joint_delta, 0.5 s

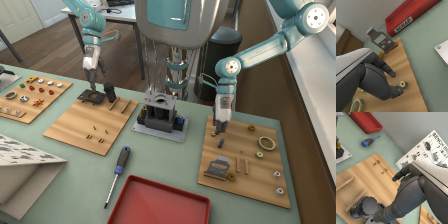R joints 63 44 -96 111 24 -56 70, 440 -139 144, 0 0 -100, 95 31 0, 57, tips 15 -2 124, 15 96 125, 6 44 74. L joints 5 56 -44 111 1 -65 87, 362 352 60, 0 0 -100, -88 -47 0, 15, tips 15 -26 125, 15 -68 126, 6 -44 74. Torso joints 429. Base. Camera 785 376 567, -59 -33 -74, -49 87 1

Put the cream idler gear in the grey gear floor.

Rt501500501i500500500m500500500 L496462493428467550505501t500500500i500500500m500500500
